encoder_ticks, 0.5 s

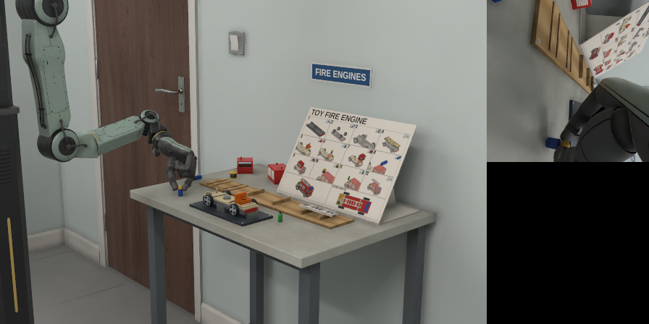R joints -5 -2 102 -58 -97 27, 428 -162 34, -48 -51 -71, 70 -71 4, 0, tips 19 42 149, 21 70 150, 8 52 87, -13 49 77. Torso joints 683. Base. Camera -820 -1955 648, 63 74 -24, 76 -65 0
1988,2021,3203,1392,942,2352,0,19,42,149,21,70,150,8,52,87,-13,49,77,683,0,0,2048

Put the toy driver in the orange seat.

1988,2023,3227,1389,928,2330,0,20,52,146,22,61,147,8,52,79,-13,49,71,683,0,0,2048
